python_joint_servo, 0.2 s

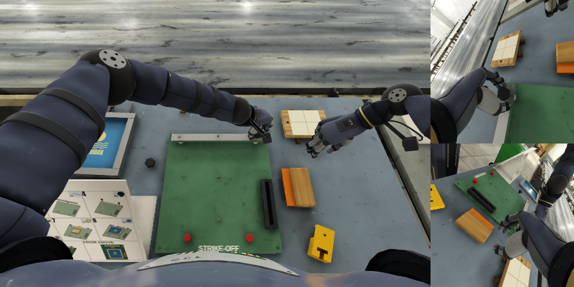R joints 44 67 -61 95 110 -71 -85, 425 -308 143, 0 0 -100, -18 98 0, 35, tips 15 22 124, 24 72 125, 6 72 125, -10 40 66, -21 39 59. L joints 80 -2 -124 72 52 -26 56, 529 -134 71, 1 0 -100, -63 77 -1, 37, tips 15 -21 125, 24 -72 125, 6 -73 126, -10 -41 60, -22 -40 54. Torso joints 860. Base. Head 2 60. Camera 117 2 705, 50 2 -87, 3 -100 0
right.servo_j([0.771, 1.165, -1.071, 1.653, 1.921, -1.235, -1.492])
right.gripper.move(0.035)
right.move_thumb(0.015, 0.022, 0.124)
right.move_index(0.024, 0.072, 0.125)
right.move_middle(0.006, 0.072, 0.125)
right.move_ring(-0.010, 0.040, 0.066)
right.move_little(-0.021, 0.039, 0.059)
left.servo_j([1.400, -0.028, -2.165, 1.256, 0.909, -0.446, 0.984])
left.gripper.move(0.037)
left.move_thumb(0.015, -0.021, 0.125)
left.move_index(0.024, -0.072, 0.125)
left.move_middle(0.006, -0.073, 0.126)
left.move_ring(-0.010, -0.041, 0.060)
left.move_little(-0.022, -0.040, 0.054)
torso.move(0.860)
base.move(0.000, 0.000, 0.000)
head.move(0.033, 1.046)

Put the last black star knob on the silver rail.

right.servo_j([0.773, 1.166, -1.070, 1.657, 1.921, -1.237, -1.488])
left.servo_j([1.405, -0.009, -2.136, 1.280, 0.917, -0.470, 0.960])
left.move_index(0.024, -0.073, 0.125)
left.move_ring(-0.010, -0.041, 0.064)
left.move_little(-0.022, -0.040, 0.057)
torso.move(0.858)
head.move(0.030, 1.044)
